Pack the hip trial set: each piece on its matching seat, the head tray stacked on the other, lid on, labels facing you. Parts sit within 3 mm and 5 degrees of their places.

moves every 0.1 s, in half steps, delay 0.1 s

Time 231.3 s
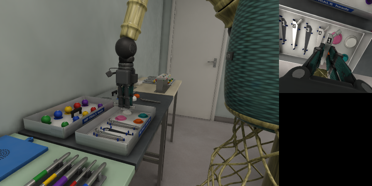C515 R487556415500600500535499594017e524387445

R461500397e483524452
R460500398
R462502404
R464504409
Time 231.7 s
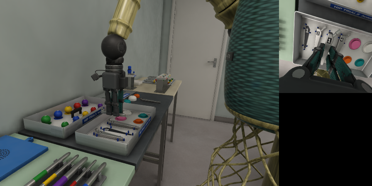C515 R479556393500600500535499594017e521391433

R470510421
R474516434
R483520454e484528472
R491522473
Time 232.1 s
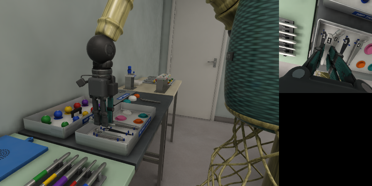C515 R473559377500600500535500594017e517398423

R496516489
R499510497
hold
R500500500
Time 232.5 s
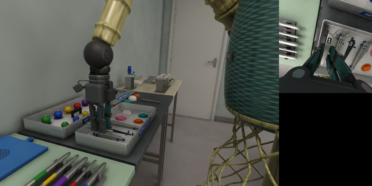C515 R472562375500600500535500594017e515402420

hold
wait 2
R502510501
R504524502500498500500
R502540501
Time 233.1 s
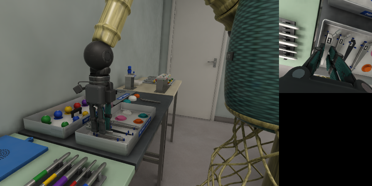C515 R472564375500600500535500594017e515402420

R500546500500498500500e478536494
R501540498e479534503
R500528500e484524506
R502516501e491516500
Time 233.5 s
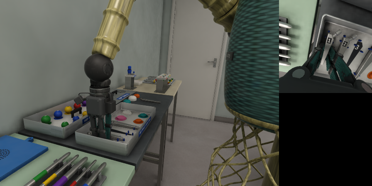C515 R472573375501600500534500594017e511409419

R503510499e496510498
R500506500e499504497
Re499502497
hold
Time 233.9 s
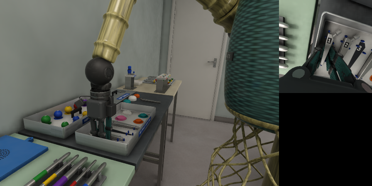C515 R472575375500600500534500594017e510411419

R500500500
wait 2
R500502500500500500510
R500502500500500500504
hold
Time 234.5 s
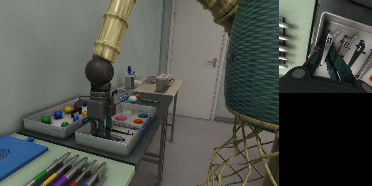C515 R472575376500600500534500594023e510411419

hold
hold
hold
hold
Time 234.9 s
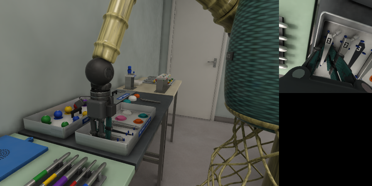C515 R472575375500600500534500594021e509411419

hold
R499486497
R499472497
R501446498
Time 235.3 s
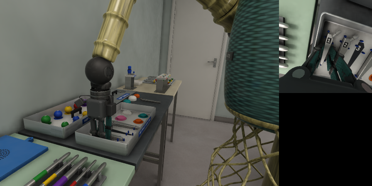C515 R472572375500600500534500594021e510409419

R505428504500500500512e525450530
R513426533e530442548
R526440566e530442561
R535464588e528450562
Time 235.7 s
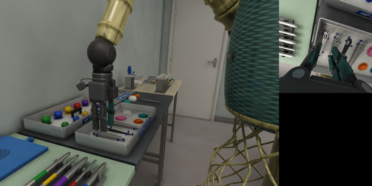C515 R475558382500600500534500594033e517397428

R539484594e520462559
R539496597e518472555
R539498597501502498500e518474553
R540500600e518478553
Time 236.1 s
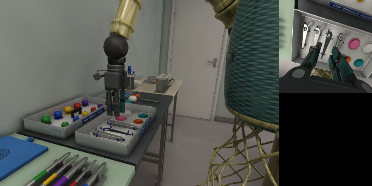C515 R483556403500600500534500594033e521390440

R540500600e518478551
R540500600502502501500e519480552
R541498598e519482552
R541500598e520484554
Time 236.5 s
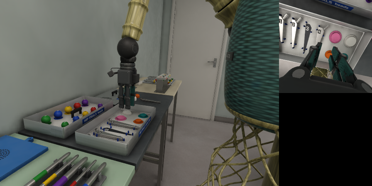C515 R491556422500600500535500594033e524387449

R539498599e520486554
R539500599e522488555
R539500597e522488555
R541500598501502498500e523490558
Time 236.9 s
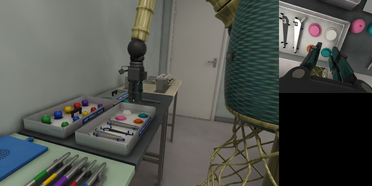C515 R501556446500600500535500594033e530383465

R539498599e527490560
R539500597e529492563
R539500597
R541500598
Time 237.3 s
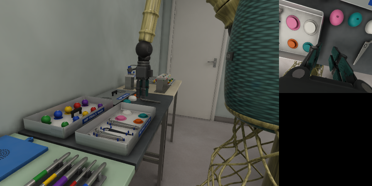C515 R508556464500600500536500593033e535382476

R539500599
R539500597
R538502596500502500500e545502577
R537508589e540508573
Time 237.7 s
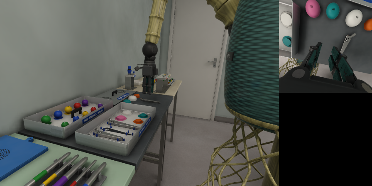C515 R517556485500600500536500593033e544381492

R532514580e529512559
R523520558503500499500e508516533
R513522537e491518514
R506520519e481514498
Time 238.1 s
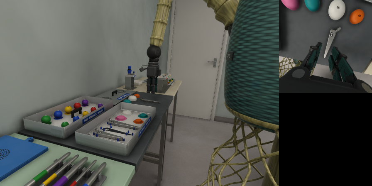C515 R524560501500600499537501593033e550385507

R503512508e482508491
R502506501e487504489
Re493500492
R499500497
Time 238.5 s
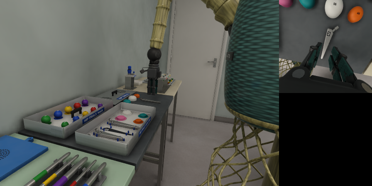C515 R524562503500600500537500593033e548387506

hold
hold
hold
R496508500
R492522503
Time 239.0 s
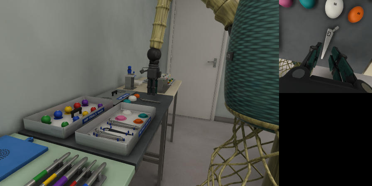C515 R524562502500600500537500593033e547387506

R492540503
R496550500
R498546499
R500534500
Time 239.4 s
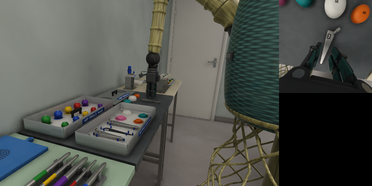C515 R523570503500600500537500593033e539393503

R502520501
R502510501
R500504500
hold
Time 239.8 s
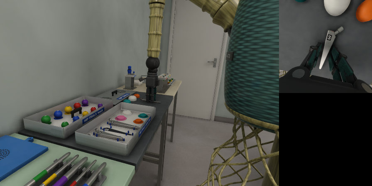C515 R523575503500600500537500593033e532398499

hold
R501500498500502500482
hold
hold
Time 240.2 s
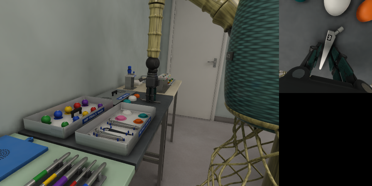C515 R523576503500600500538500593027e532398499

hold
hold
R500498500500498500493
R500498500500498500504
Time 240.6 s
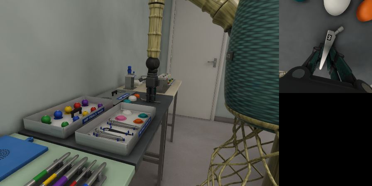C515 R523576503500600500537500593020e532398499

hold
hold
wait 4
R501498498
hold
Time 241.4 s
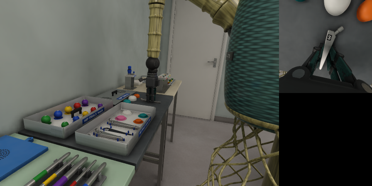C515 R523576503500600500537500593020e532398499

hold
hold
R499486497
R499468497
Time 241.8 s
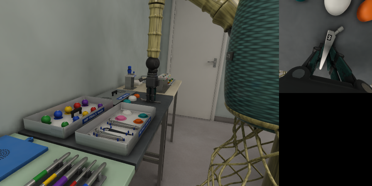C515 R523575503500600500537500593020e533397500

R501444498
R499424493e588440538
R488422465e573442514
R474436434e537454478
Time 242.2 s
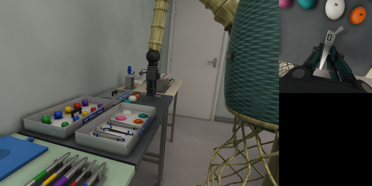C515 R522563502500600500537500593020e544389504

R464460409e493470446
R460480398e468484429
R463494398e455496423
R462498399e457500424
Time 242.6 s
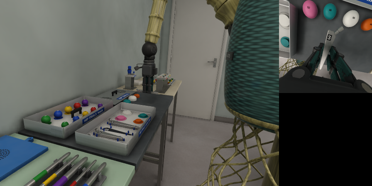C515 R514555480501600501537499593020e542381489

R460500398e459502424
R460500396e464506427
R458498395e468506429
R460498396e470508434
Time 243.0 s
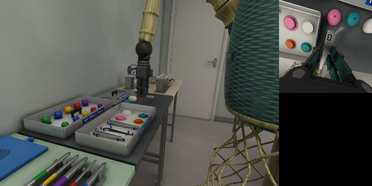C515 R505555458501600501537499593020e534382472

R461500397499500502500e472510438
R461500397
R460498396
R460498396
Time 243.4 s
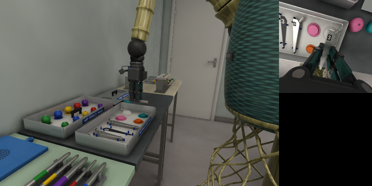C515 R498556438500600501537499593020e529383461

R461500397e477518447
R460500398e478520449
R461502403e480520450
R464504409e481524448
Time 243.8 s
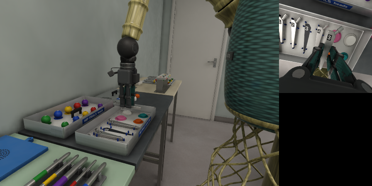C515 R488556414500600501537499593020e523388446

R470510421e481524453
R474514434499498502500e481524457
R483520454
R489522472
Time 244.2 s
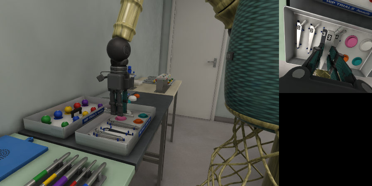C515 R483559400500600500536500593020e520392438

R495516488
R499510497
hold
hold
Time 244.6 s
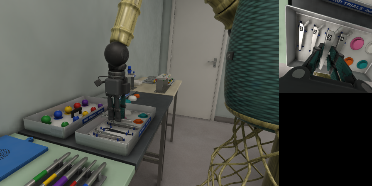C515 R482562398500600500536500593020e517395434

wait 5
R500500500
hold
hold
hold
R500510500
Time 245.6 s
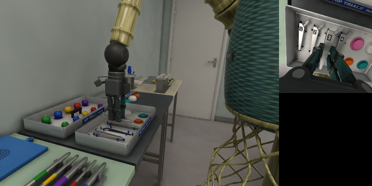C515 R482562398500600500536500593020e517395434

R502524501
R502540501
R500548500
R501542498
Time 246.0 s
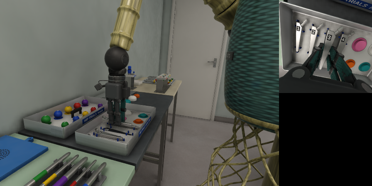C515 R482569398500600500536500593020e514401430

R500528500
R503518499
R502510501
R500504500
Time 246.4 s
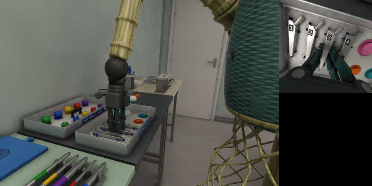C515 R482575398500600500536500593021e512404427

hold
hold
hold
hold
R500504500501498498510
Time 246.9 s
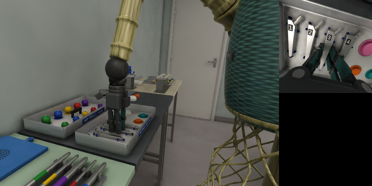C515 R482575398499600500536500593020e512404427

R500504500501498498504
hold
hold
hold
hold
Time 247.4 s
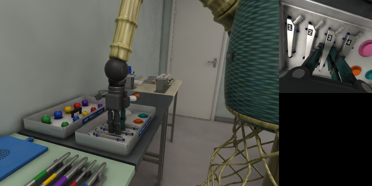C515 R482575398500600501536499593025e512405427

R500488500
R500472500
R500448500e521462535
R500432504500502500536e529452545
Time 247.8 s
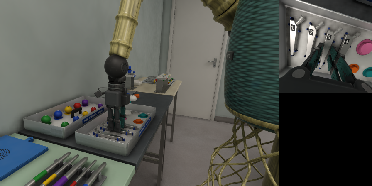C515 R482571398500600501536499593025e513403428

R501430534500508500500e533448556
R499442566498516499500e532452567
R499464589498524499500e525466572
R498484599500528500500e518480569
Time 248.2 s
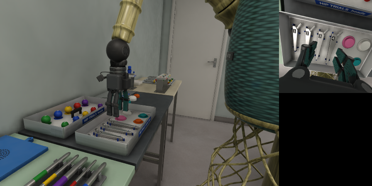C515 R482558407500600500543500590061e520392440

R498494604500530500500
R498498604500530500500
R498500604501530498500
R498500604503530499500
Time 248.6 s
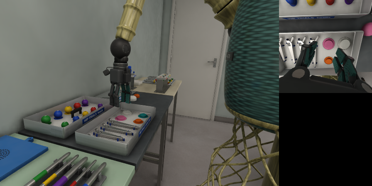C515 R482557433500600499564500577061e524389458

R498500604502530501500e513498560
R500500605502528501500
R499500602500528500500
R498502599500528500500
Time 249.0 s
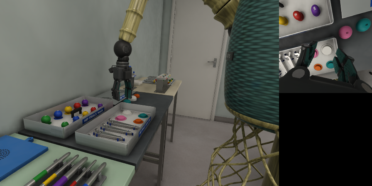C515 R481557453500600500578500563061e526389469

R497508592503526499500
R498514581503522499500
R498520559502512501500
R499524539e494520526
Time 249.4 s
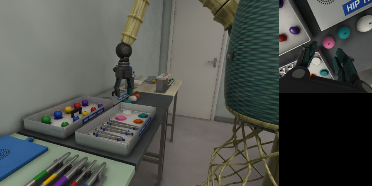C515 R481559471500600500588500548061e528391481

R501520521500502500500
R501514507
hold
hold
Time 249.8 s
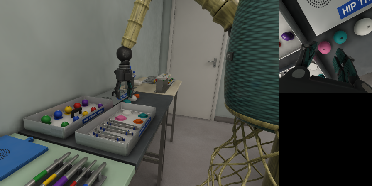C515 R481563476500600499588500547061e527394485

hold
R501500498
hold
hold
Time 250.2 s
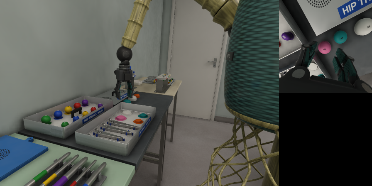C515 R481563475500600500588500547061e527394485

hold
hold
R500510496
R499522493
R498540495
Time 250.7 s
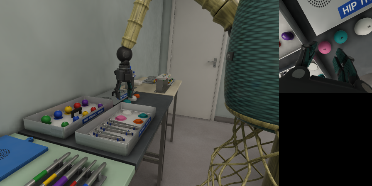C515 R481564475500600500588500547061e525396484

R499550497502498501500
R501546498
R501534498500500500500
R500520500
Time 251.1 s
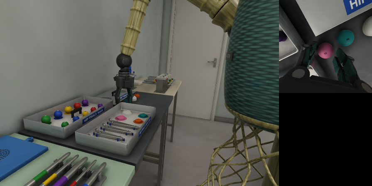C515 R481573474500600500588500548061e520401481

R500512500
hold
hold
R500498500500500500486
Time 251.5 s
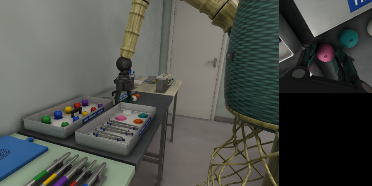C515 R481576474500600500588500548061e518404481

R500500500
hold
hold
hold
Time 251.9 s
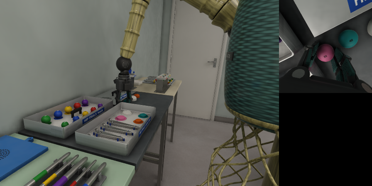C515 R481576474500600500588500548050e518404481

hold
R500488500
R500474500
R501450498
R501430494500502500500e541448507
